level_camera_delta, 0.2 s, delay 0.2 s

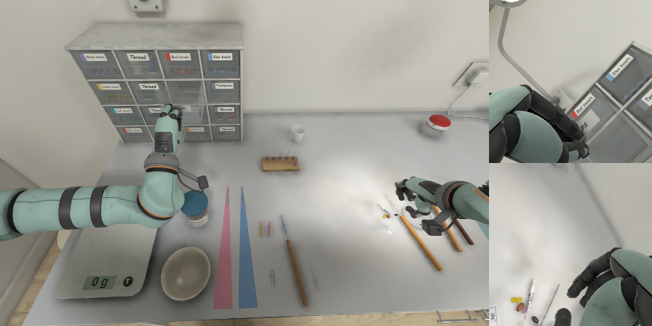R 384 431 238, 17 99 2, -8 0 100, 7, tips 14 25 91, 15 53 91, 5 37 63. L -150 290 385, -4 27 96, 1 96 -27, 0, tips 13 -34 104, 17 -44 105, 4 -45 105. Camera 482, 1 76 65, 100 -1 0

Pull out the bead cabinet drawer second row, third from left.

R500500500500500500501t500500500i500501500m500500500 L501501478499500499500t504473485i500518491m500511494
